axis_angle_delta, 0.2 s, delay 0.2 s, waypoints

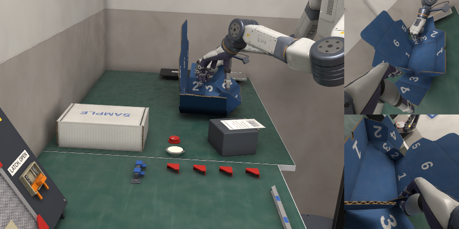R 530 -216 50, 39 -2 -92, 56 80 21, 0, tips 9 44 121, 17 52 125, 6 45 63, -10 43 56, -22 42 51. L 494 109 151, 4 -3 -100, -61 79 -5, 91, tips 15 7 124, 21 -97 127, 4 -101 125, -13 -102 122, -28 -101 104. Camera 615 1524 520, 2 -94 -33, -100 -3 5

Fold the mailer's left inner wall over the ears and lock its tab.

right position: 0.0 -0.1 -0.7; rotation: -0.52 0.83 0.19 1.0; thumb: 1.1 2.4 -1.2; index: 0.4 -2.7 -1.5; middle: 0.0 0.0 0.0; ring: 0.0 0.0 0.0; little: 0.1 -0.1 0.1
left position: -3.3 8.4 -3.4; rotation: -0.16 -0.07 0.99 11.3; gripper: 9.0; thumb: 0.1 -0.1 0.0; index: 0.0 -0.4 -0.2; middle: 0.0 0.0 0.0; ring: 0.0 0.0 0.0; little: 0.0 -0.1 0.0
